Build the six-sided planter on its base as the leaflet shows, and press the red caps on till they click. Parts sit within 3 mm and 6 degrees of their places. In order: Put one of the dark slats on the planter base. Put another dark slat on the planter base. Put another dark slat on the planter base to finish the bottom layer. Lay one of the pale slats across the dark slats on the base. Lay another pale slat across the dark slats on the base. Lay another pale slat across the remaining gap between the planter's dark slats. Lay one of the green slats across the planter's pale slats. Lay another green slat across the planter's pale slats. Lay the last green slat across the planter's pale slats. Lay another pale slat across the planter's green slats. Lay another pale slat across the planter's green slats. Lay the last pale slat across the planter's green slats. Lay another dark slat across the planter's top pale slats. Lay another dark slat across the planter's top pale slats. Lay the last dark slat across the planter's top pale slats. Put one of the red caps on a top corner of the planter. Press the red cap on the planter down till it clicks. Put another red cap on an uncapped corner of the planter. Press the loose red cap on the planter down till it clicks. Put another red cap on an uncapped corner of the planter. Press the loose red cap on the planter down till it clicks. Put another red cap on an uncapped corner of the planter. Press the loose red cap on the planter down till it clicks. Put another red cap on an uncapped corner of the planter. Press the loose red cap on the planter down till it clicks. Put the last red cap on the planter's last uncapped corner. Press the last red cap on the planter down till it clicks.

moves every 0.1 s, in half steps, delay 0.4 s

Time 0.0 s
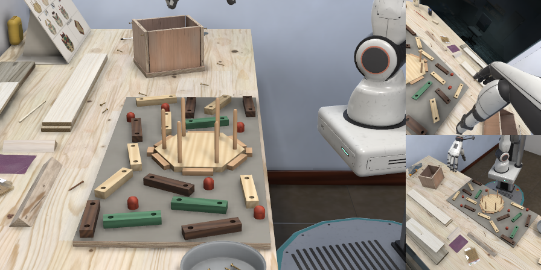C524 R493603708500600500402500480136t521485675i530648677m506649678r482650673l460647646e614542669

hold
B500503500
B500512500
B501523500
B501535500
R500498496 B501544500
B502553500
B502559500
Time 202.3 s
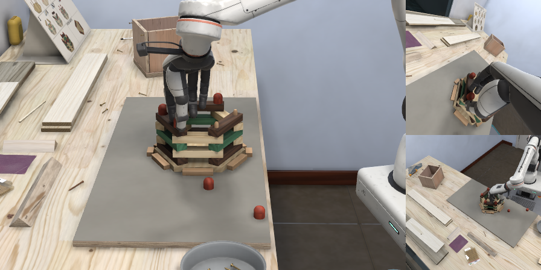C524 R480644603499600500480499598032t521540676i529593679m506594678r482594673l461597655e591557591

Rt501504498i500496499m500500499r500495500l500493500
R502500502t501509496i500495498m500498499
Rt501512496i500494498
R500498502t501514496i500493498m500498499
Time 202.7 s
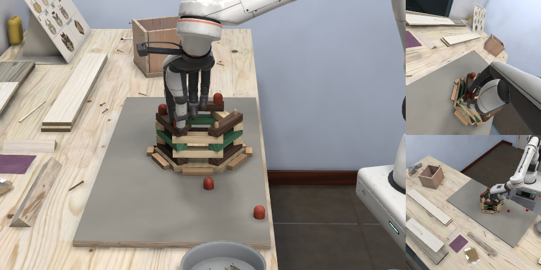C524 R480644603499600500480499598018t521547678i529586678m506585678r482586673l460589655e591557591

R500494502t502517495i500491498m500497499
R502490502t502517494i499491497
R502490502t502518495i499489497m500498500r500499500l500498500
R500492502t502516495
Rr500499500
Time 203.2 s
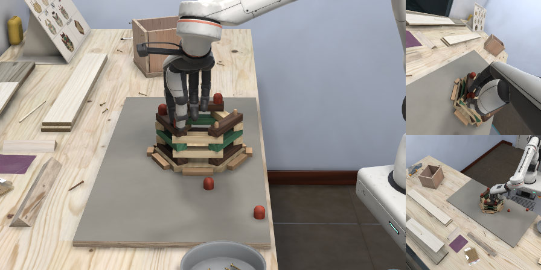C524 R480644603499600500480499598015t521548676i530585678m506583677r482581673l461584655e591557591

Rt502514496i499490497
Rt501512496
Rt501511497i500491497
Rt501508498i500494498m500499500
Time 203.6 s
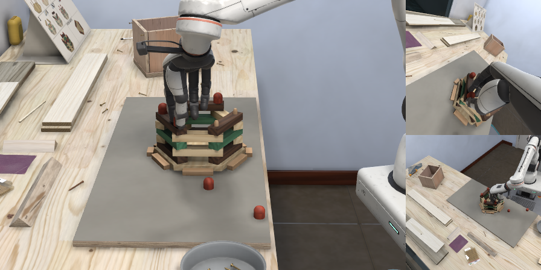C524 R480644603499600500480499598013t521549676i530585678m505582677r482580673l460582655e591557591

R502500500t501503499i500498499m500499500
R502504500t501500500i500501500m500501500r500501500l500501500
R502504500t500499500i500502500m500502500r500502500l500502500
R502500502t500499499i500502500m500503500r500503500l500503500
Rt500499499i500503500m500503500r500503500l500503500
Rt500496499i500506500m500506500r500507500l500507500
Rt500489500i500512500m500512501r500511499l502511500
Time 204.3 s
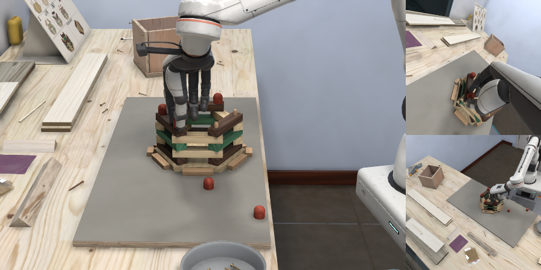C524 R479644603499600500480499598017t521546677i530587678m505583677r482581673l460583655e591557591

R502494500t500490501i500512500r500511500l501511500
R502476500t500495501i499510500r500509500l500510500
R506458496500502500500i500501500m500502500
R520450475500508500500i500497500r500503500
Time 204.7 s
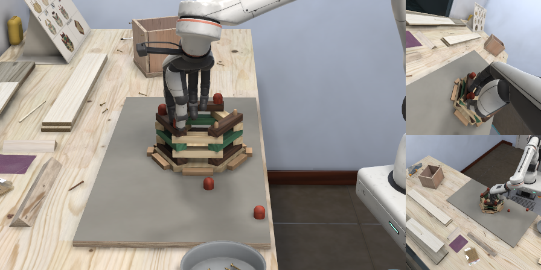C524 R479644603499600500480499598029t521541676i530593678m505590677r482588672l461591655e591557591

R535460452500514500500i500496500
R544496437500516500500
R549542431500518498500i500499500
R546572435500518498500
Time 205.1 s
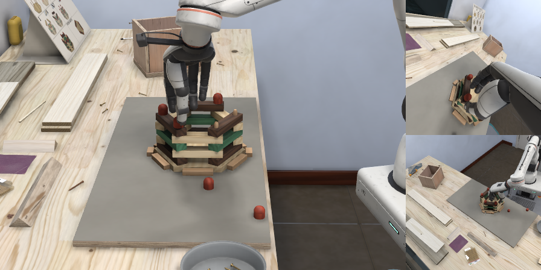C524 R481637601499600500482500598041t521536677i530600678m505597678r482598672l461601655e593556591

R540582442498516498500
R531580458498512498500
R522574473498508498500
R515560485498506498500
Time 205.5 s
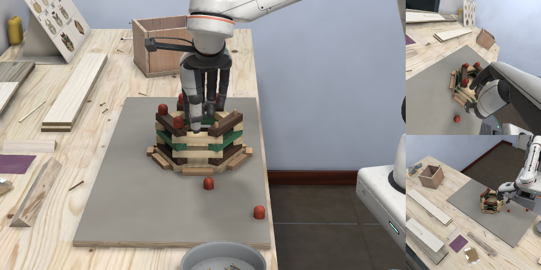C524 R491643586498600501496499600040t521536677i530597678m505597678r482598673l461601655e594556587

R506542494
R506530500
R506522504m500502501
R504508504m500503501
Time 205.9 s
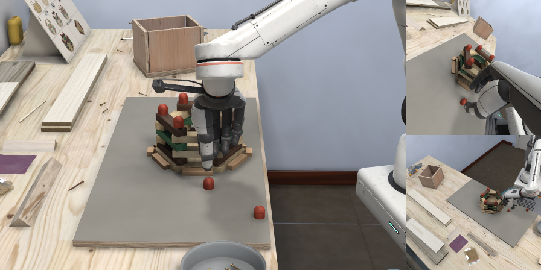C524 R495659579499600501503499600039t521536677i530597678m506596678r482598673l461601655e589558583

hold
Rm500503500
R502500504
hold
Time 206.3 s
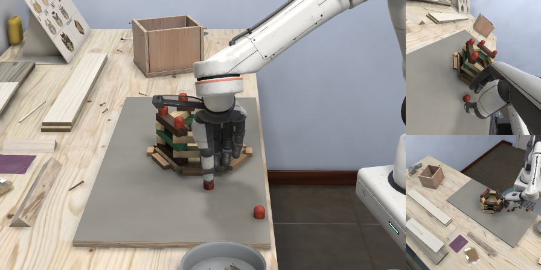C524 R496663579499600501503499600039t521536677i530597678m506596678r482598673l461601655e588559582

Rm499503500
Rm499503500
hold
R504502506t500504500i500497500m500499500r500497500l500497500
R505518508t500509500i500492500m500492500r500492500l500492500
R507536508496502502500t500513500i500488500m500489500r500488500l500488500
R506534506t500502499i500499500m500501500r500494500l500494500
R502520504t501506498i500497499m500499500r500494500l500494500
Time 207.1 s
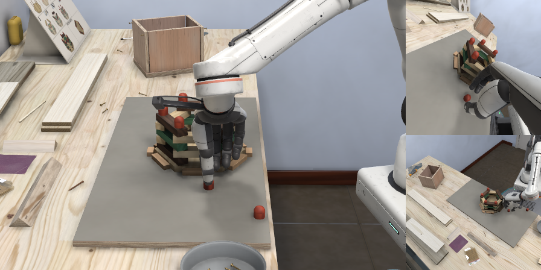C524 R496664579499600501503499600036t521538677i530595678m506595677r482596673l461599655e587559582

R502510502t501510497i500495498m500498499
R502506502t501513497i500492498m500496499
Ri500493499r500498500l500498500
hold
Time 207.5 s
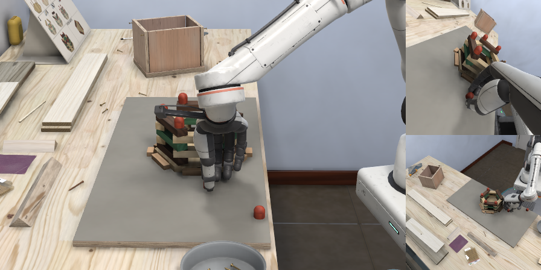C524 R496670579499600500504500600022t521546676i530589678m506589677r482587673l461590655e586560582

Rt502508498
hold
hold
R502500502
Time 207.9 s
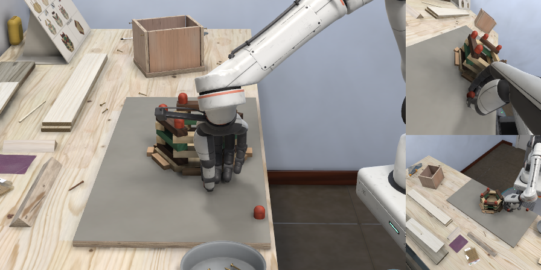C524 R496671579498600500504500600015t521550675i530588678m506585676r482583673l461586655e586560582

R502484502
R498460502t502509498i499492498r500499500l500499500
R482432505
R463420508500498498500
